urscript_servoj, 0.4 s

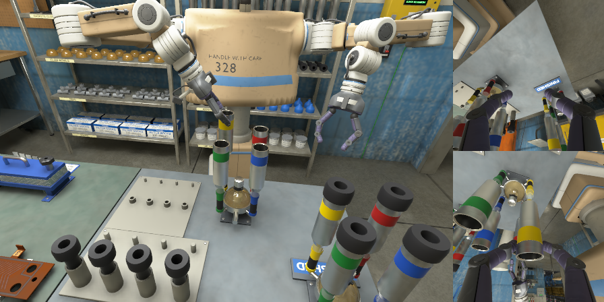R joints 100 38 -83 124 -61 16 0, 313 -70 1064, -5 57 -82, -100 -9 0, 35, tips 0 -24 145, 0 27 146. L joints 109 57 -99 138 -72 -3 42, 343 249 1000, 27 -22 -94, 65 76 0, 54, tips 0 36 146, 0 -35 147. Torso joints 528. Base. Camera 950 -104 1357, -84 5 -54, 4 100 3
servoj([1.7507, 0.6699, -1.4467, 2.1617, -1.0607, 0.2857, -0.0060]) # right
rq_move(185) # right
set_thumb([0.000, -0.024, 0.145]) # right
set_index([0.000, 0.027, 0.146]) # right
servoj([1.8994, 0.9879, -1.7224, 2.4094, -1.2527, -0.0445, 0.7316]) # left
rq_move(146) # left
set_thumb([0.000, 0.036, 0.146]) # left
set_index([0.000, -0.035, 0.147]) # left
set_torso([0.528])
set_base([0.000, 0.000, 0.0000])

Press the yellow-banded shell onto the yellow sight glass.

servoj([1.7077, 0.6746, -1.4677, 2.1636, -1.0468, 0.2448, -0.0420]) # right
rq_move(214) # right
set_thumb([0.000, 0.015, 0.123]) # right
set_index([0.000, -0.028, 0.109]) # right
servoj([1.8994, 0.9886, -1.7225, 2.4109, -1.2526, -0.0452, 0.7322]) # left
rq_move(145) # left
set_thumb([0.000, 0.036, 0.145]) # left
set_index([0.000, -0.036, 0.147]) # left
set_base([0.000, 0.000, 0.0001])
